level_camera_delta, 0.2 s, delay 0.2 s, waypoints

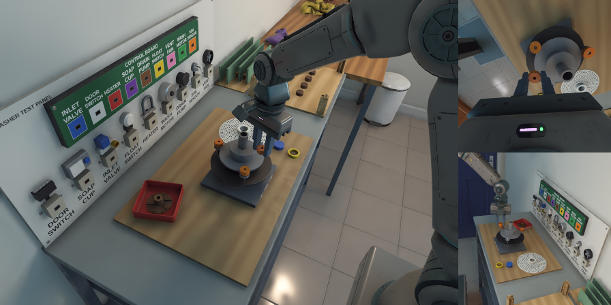R 104 519 565, 0 100 0, -70 0 72, 25. Base. Camera 1527, 3 69 72, 100 -4 0

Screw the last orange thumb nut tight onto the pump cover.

R515515575501462500475 B500500500
